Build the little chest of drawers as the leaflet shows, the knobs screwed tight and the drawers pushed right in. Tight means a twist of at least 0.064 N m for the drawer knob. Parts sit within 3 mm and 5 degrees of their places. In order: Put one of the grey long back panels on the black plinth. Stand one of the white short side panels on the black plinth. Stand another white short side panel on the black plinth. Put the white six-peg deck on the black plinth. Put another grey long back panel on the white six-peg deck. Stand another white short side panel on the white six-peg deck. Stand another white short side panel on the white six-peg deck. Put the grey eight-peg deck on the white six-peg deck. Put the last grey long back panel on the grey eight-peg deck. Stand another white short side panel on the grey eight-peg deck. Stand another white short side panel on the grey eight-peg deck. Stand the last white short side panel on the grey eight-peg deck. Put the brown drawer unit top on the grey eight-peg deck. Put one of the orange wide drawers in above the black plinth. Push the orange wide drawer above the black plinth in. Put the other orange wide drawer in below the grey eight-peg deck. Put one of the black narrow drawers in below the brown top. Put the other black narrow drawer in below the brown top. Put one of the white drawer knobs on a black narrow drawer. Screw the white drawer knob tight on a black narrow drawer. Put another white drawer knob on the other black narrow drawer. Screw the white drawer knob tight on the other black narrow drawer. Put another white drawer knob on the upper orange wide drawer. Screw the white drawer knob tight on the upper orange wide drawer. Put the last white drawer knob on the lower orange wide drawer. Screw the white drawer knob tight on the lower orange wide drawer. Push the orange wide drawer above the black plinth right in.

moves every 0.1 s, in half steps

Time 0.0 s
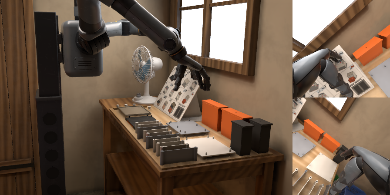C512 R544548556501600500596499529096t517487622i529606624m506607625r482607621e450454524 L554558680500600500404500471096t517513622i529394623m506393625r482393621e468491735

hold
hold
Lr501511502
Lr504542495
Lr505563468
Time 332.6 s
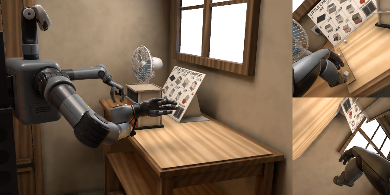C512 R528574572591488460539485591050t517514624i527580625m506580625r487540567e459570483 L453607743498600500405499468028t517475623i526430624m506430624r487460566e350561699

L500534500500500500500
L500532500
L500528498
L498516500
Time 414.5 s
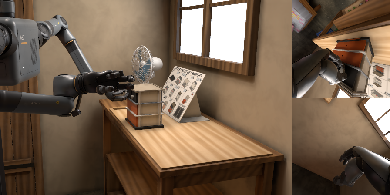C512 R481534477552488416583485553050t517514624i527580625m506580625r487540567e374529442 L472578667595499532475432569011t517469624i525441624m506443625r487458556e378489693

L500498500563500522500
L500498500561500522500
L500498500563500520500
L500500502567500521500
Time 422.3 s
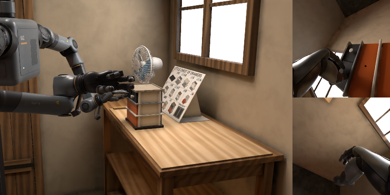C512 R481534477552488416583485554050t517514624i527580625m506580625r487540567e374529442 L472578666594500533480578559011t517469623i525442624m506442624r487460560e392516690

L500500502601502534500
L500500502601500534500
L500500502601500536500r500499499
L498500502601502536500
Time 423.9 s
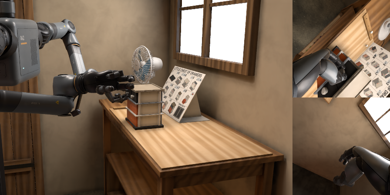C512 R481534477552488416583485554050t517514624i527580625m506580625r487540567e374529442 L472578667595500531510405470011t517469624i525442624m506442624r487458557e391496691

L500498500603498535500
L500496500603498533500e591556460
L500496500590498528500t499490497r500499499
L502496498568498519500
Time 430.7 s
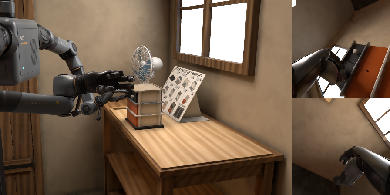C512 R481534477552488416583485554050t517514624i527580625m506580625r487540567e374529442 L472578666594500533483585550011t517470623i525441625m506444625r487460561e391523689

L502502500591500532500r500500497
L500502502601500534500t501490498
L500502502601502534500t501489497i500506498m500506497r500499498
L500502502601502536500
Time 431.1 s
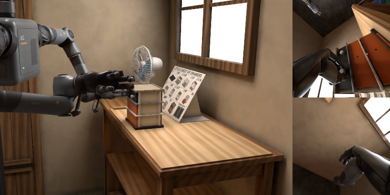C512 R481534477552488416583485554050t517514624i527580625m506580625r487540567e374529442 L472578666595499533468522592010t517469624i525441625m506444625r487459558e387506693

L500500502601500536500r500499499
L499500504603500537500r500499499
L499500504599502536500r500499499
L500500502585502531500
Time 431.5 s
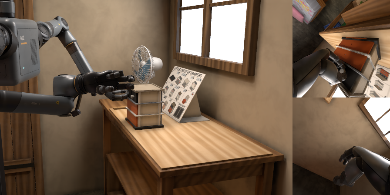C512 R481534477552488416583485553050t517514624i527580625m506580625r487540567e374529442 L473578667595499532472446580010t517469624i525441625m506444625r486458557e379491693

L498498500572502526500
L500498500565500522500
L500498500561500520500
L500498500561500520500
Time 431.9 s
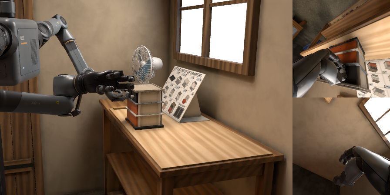C512 R481534477552488416583485554050t517514624i527580625m506580625r487540567e374529442 L473578667595499532484412545010t517470624i525441625m506444625r486458557e378489693

L500498502565500520500
L500498502569500523500e531518499
L498500502584500529500
L500500500597498532500
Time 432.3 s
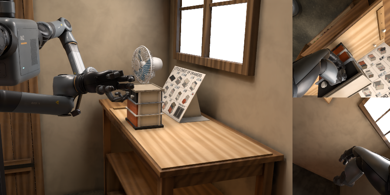C512 R481534477552488416583485554050t517514624i527580625m506580625r487540567e374529442 L473578667595500531500400499010t517470624i525441625m506444625r486458557e383493692

L500500500603498535500
L500498500603498535500e593560475
L500496500603498533500
L500496498600500530500
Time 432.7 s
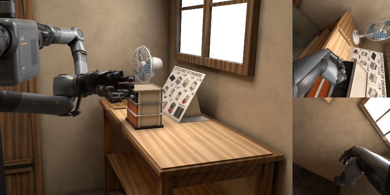C512 R481534477552488416583485554050t517514624i527580625m506580625r487540567e374529442 L472578667595502532526438426010t517470624i525441625m506444625r486458557e401505688

L500496498581498524500
L500496498558498517500
L500496498531498507500t499489497
Lt499491498i500505499m500505498
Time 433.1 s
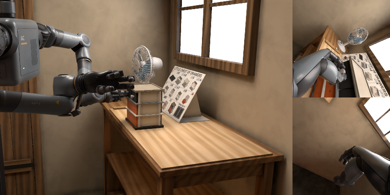C512 R481534477552488416583485554050t517514624i527580625m506580625r487540567e374529442 L472578667594501533532471410010t516470623i525441625m506444625r486458557e410512683

Lt499492498i500504499
hold
Lt500494499i500503499m500503499
L500500500t500498500i500501500m500501500
Lt500501500i500499500m500499500
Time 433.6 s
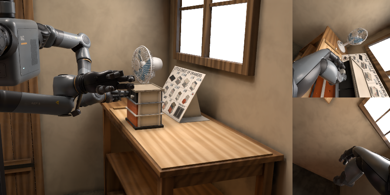C512 R481534477552488416583485554050t517514624i527580625m506580625r487540567e374529442 L472577667594500533532471410012t516471624i525441625m506444626r486458557e410513682

Li500498500
Lt500502500i500498500m500498500
Lt500502500i500497500m500497500
Lt500506500i501493500m500491499r500501502
Lt501503500m500489499r500501505
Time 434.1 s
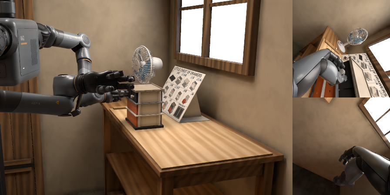C512 R481534477552488416583485554050t517514624i527580625m506580625r487540567e374529442 L472578667594500533532471410020t516474624i525437625m506439625r487458557e410513682

Lt501500500m500491499r500502506
Lm500498500r500501506
Lr500501505
Lt500499500m500502500
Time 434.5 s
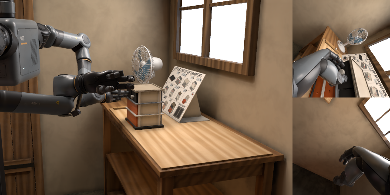C512 R481534477552488416583485554050t517514624i527580625m506580625r487540567e374529442 L472577667594500533532471410026t517474624i525433625m506432625r487460565e410513682

L498500500496500499500
L492500498477500493500
L486500497454500484500
L484500497427500476500e450454530
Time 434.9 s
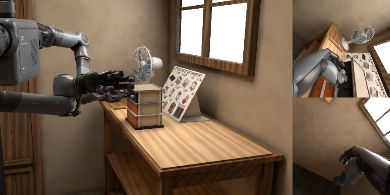C512 R481534477552488416583485554050t517514624i527580625m506580625r487540567e374529442 L471578667594500533530459414025t517474624i525433625m506433625r487460566e407510685

L488500497408500470500
L494500499399500466500
L498502500399502466500
L500500500399502466500
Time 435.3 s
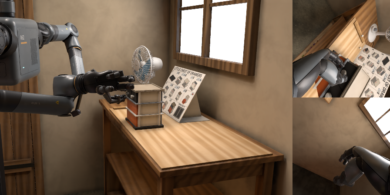C512 R481534477552488416583485554050t517514624i527580625m506580625r487540567e374529442 L470578666594499533513409461025t517474624i525433625m506433625r487460566e390498692

L502500500401502466500
L500500500414502471500
L498502502427502476500
L500502502433502477500
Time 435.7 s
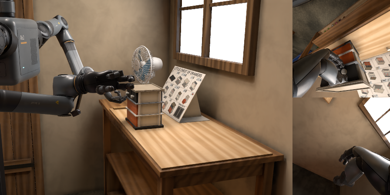C512 R481534477552488416583485554050t517514624i527580625m506580625r487540567e374529442 L470577666594498533487407533025t517474624i525433625m506433625r487460566e378489693

L500504502437504480500
L500504502437504480500
L500504502435502480500
L502502500427500476500
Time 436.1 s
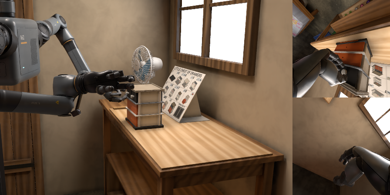C512 R481534477552488416583485554050t517514624i527580625m506580625r487540567e374529442 L469578666595499532475436573025t517474624i525433625m506433625r487460566e377488693

L502502500414500471500
L500500498403502466500e536550502
L500500498399502466500
L502498498397500463500
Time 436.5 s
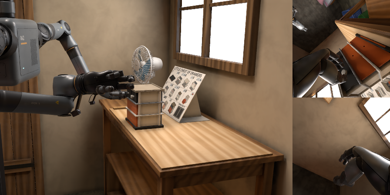C512 R481534477552488416583485554050t517514624i527580625m506580625r487540567e374529442 L470578665595500532468504595025t517474624i525433625m506433625r487460566e383498693

L500500500397498463500
L500500498399498464500
L500500500399498466500
L504500501407498467500e521580478
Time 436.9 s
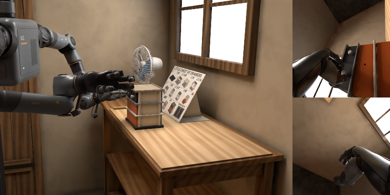C512 R481534477552488416583485554050t517514624i527580625m506580625r487540567e374529442 L469578665595500532479575563025t517474624i525433625m506433625r487460566e389516691

L509500504428496474500
L513500505454496484500
L511500505479498491500
L507500504495498497500
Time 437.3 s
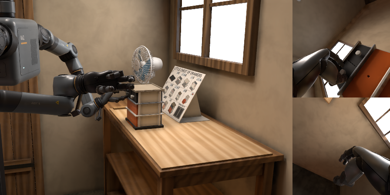C512 R481534477552488416583485554050t517514624i527580625m506580625r487540567e374529442 L472578666595499532490595531024t517473624i525433625m506433624r487460566e392526688

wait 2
Lt500501500
hold
Lt500495500i499506500m500505500
hold
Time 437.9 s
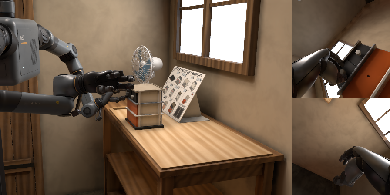C512 R481534477552488416583485554050t517514624i527580625m506580625r487540567e374529442 L472578666594499533490595530023t517472624i525433625m506433624r487460566e392526687

Lt500495500i499507500m500505500
Lt500501500i499507500m500505500
Lm500505500
Li500501499m500505500
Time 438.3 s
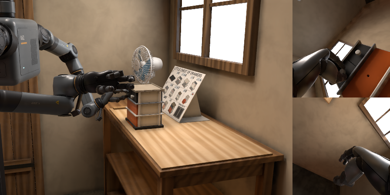C512 R481534477552488416583485554050t517514624i527580625m506580625r487540567e374529442 L472578666594499533490595530014t516471624i525441626m506441625r487460566e392526687

Lm500505500
Lm500503500
Lt501493499i500505499m500501499
Lt501489498i499507499m500503498r500500498
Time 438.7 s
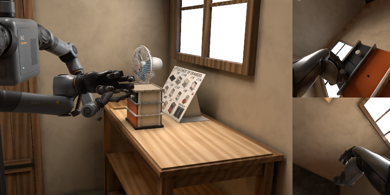C512 R481534477552488416583485554050t517514624i527580625m506580625r487540567e374529442 L472578666594499533490595530012t517471624i525442625m506443625r487460566e392526687

L500500500509500504500t501491498r500500497
L500500500528500510500t501491498r500500497
L500500500553500518500r500500497
L500500500580500528500r500500497
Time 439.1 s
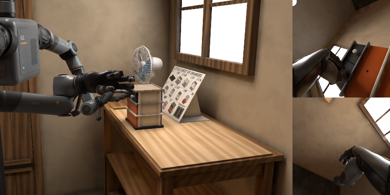C512 R481534477552488416583485554050t517514624i527580625m506580625r487540567e374529442 L472578666594499533483585550011t517470624i524443625m506443625r487460563e391521689

L500502502595502533500t501490497m500504498r500500497
L500502502601502534500t501489497i499506498r500500497
L500500502601502534500i499507497m500505497
L500500502603500537500t501489497r500499498
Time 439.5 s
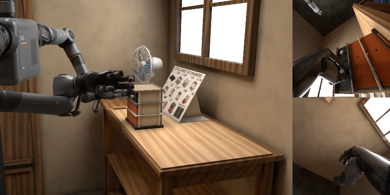C512 R481534477552488416583485554050t517514624i527580625m506580625r487540567e374529442 L472578666595499533469524592010t517470624i524443625m506443624r487460559e386504693

L500500502601500536500m500504498
L500498502601502536500r500499499
L498498502595502533500
L498498500580502528500r500499499
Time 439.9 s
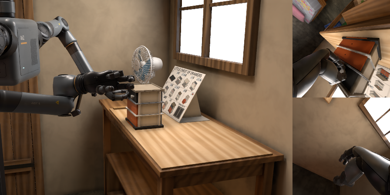C512 R481534477552488416583485554050t517514624i527580625m506580625r487540567e374529442 L473578667595499532470455584010t517470624i524443625m506443624r487459558e379490693

L500498500568500525500
L500498500563500522500
L500498500561500520500
L500498500563500520500
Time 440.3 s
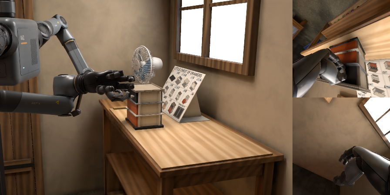C512 R481534477552488416583485554050t517514624i527580625m506580625r487540567e374529442 L473578667595499532482415550010t517470624i524443625m506443624r487458557e378489693

L500498502565500522500
L500500502574500525500e542522497
L500500502590498530500
L500498500601498534500
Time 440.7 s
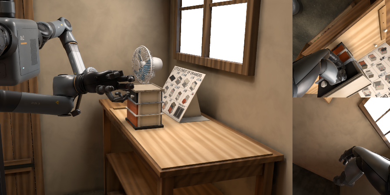C512 R481534477552488416583485554050t517514624i527580625m506580625r487540567e374529442 L473578667595500532502400492010t517470624i524443625m506443624r487458557e386493692

L498500502603498535500
L500498500603498533500
L500498500605498533500e594558461
L500496498594498529500
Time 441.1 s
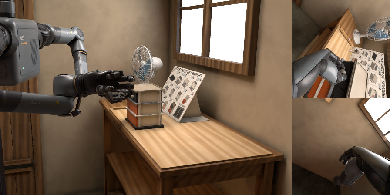C512 R481534477552488416583485554050t517514624i527580625m506580625r487540567e374529442 L472578667595502532526437427010t517470624i524443625m506443624r487458557e404506687

L503494497573500522500
L500496498545500512500
L500498500520498504500
Lt500491497m500503498r500499499
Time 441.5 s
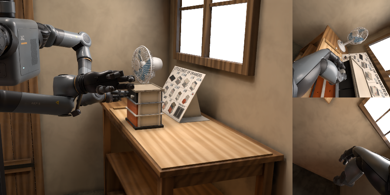C512 R481534477552488416583485554050t517514624i527580625m506580625r487540567e374529442 L472578667595501533531471410010t517470624i524443625m506443624r487458557e411511682

Lt500492498i500506498m500502499r500499500
L500498500500500498500
hold
hold
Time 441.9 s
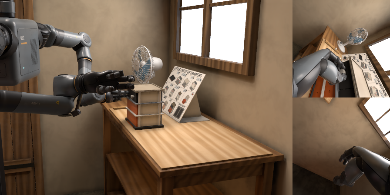C512 R481534477552488416583485554050t517514624i527580625m506580625r487540567e374529442 L472577667594500533532471410011t516470624i524443625m506443624r486457557e411511682

Lt501496499i500503499m500501499
Lt500500499i500501500m500501500
Lt500501500i500499500m500499500
Lt500501500i500498500m500498500
Lt500502500i500497500m500497500
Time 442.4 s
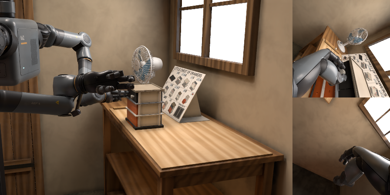C512 R481534477552488416583485554050t517514624i527580625m506580625r487540567e374529442 L472577667594500533532471410014t516472624i525441625m506442624r486457557e411511682

Lt500502500i500497500m500497500
Lt500504500i501492500m500491500r500502503
Lt501501500m500493500r500501505
Lr500501505
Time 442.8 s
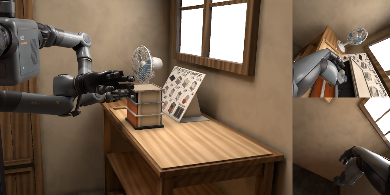C512 R481534477552488416583485554050t517514624i527580625m506580625r487540567e374529442 L472577667594500533531471410025t516475624i525433625m506433624r487458561e412511682

Lr500501505
Lr500501505
L498500500
L495500497488500497500
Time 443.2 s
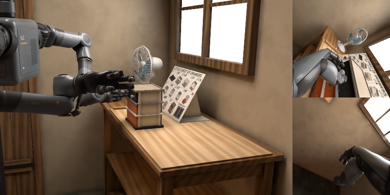C512 R481534477552488416583485554050t517514624i527580625m506580625r487540567e374529442 L472577667594500533531470410025t517474624i525433625m506433624r487459566e411511682

L489500495470500489500
L486500497443500479500
L488502499418500472500
L492500498403500466500
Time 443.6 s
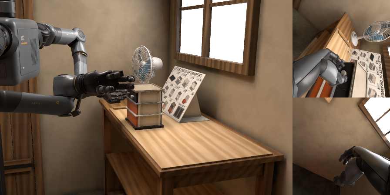C512 R481534477552488416583485554050t517514624i527580625m506580625r487540567e374529442 L470578666594500533522427436025t517474624i525433625m506433624r487459566e403506687

L496500499399502466500
L498500500399502466500
L500500500399502466500
L500500498406502469500
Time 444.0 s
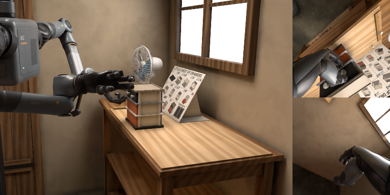C512 R481534477552488416583485554050t517514624i527580625m506580625r487540567e374529442 L470578666594498533497400504025t517474624i525433625m506433624r487459566e384493692

L500500500420502474500
L500502502429502476500
L498504502435502478500
L498504502437504480500
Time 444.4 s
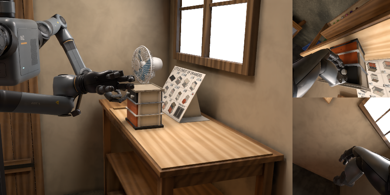C512 R481534477552488416583485554050t517514624i527580625m506580625r487540567e374529442 L470578666594498533480418553025t517474624i525433625m506433624r487459566e377488692

L500504502435504480500
L502504500433502479500
L502502500422500473500
L502500498409500468500e532538503
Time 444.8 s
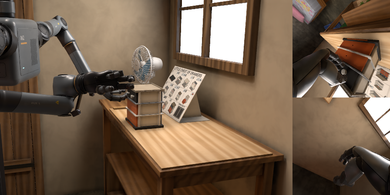C512 R481534477552488416583485554050t517514624i527580625m506580625r487540567e374529442 L470578666594499533469463588025t517474624i525433625m506433624r487459566e378490693

L500502498399502466500
L500500498399502466500
L498500498399500466500
L500498498397498463500
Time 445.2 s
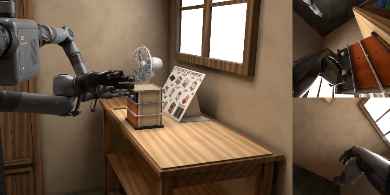C512 R481534477552488416583485554050t517514624i527580625m506580625r487540567e374529442 L470578665595500532471541586025t517474624i525433625m506433624r487459566e386504693

L500500500399498464500e534592483
L502500500399498464500
L508500502417496469500
L511500505437496478500
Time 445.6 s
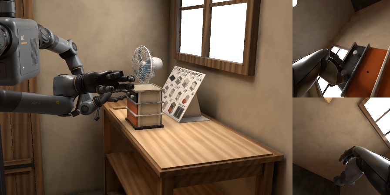C512 R481534477552488416583485554050t517514624i527580625m506580625r487540567e374529442 L470578666595500532486591540025t517474624i525433625m506433624r487459566e391522689

L511498505464498486500
L509500504
L505500503498498500500
hold
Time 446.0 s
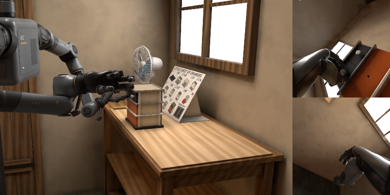C512 R481534477552488416583485554050t517514624i527580625m506580625r487540567e374529442 L472578666595500533490595530024t517473623i525433625m506433624r487459566e392526687

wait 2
Lt500499500i500502500m500501500
Lt500496500i499506500m500505500
hold
Lt500496500i499506500m500505500
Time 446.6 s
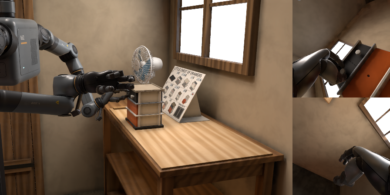C512 R481534477552488416583485554050t517514624i527580625m506580625r487540567e374529442 L472578667594500533490595530017t517471624i525437625m506437624r487459566e392526687

Lt500501500i499506500m500505500
Li499506500m500505500
Li500501499m500505500
Lm500505500
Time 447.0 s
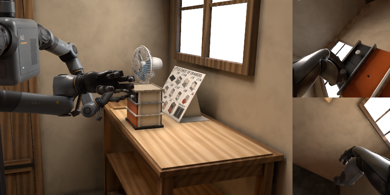C512 R481534477552488416583485554050t517514624i527580625m506580625r487540567e374529442 L472578666594500533490595530014t517472624i525441625m506443625r487459566e392526687

Lm500505500
Lt500498500i500502500m500501500
Lt501494499i500504499m500502498
Lt501490498i500506499m500503498r500500497
Lt501492498i500504499
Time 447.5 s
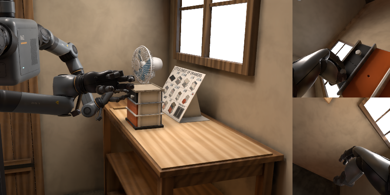C512 R481534477552488416583485554050t517514624i527580625m506580625r487540567e374529442 L472578667594500533490595530011t517470624i525441625m506445624r487459565e392526687

L500502500517500506500r500500497
L500502500538500512500i500504498r500500497
L500500500565500522500i500505498m500503498e501446515
L500500500588500529500r500500497
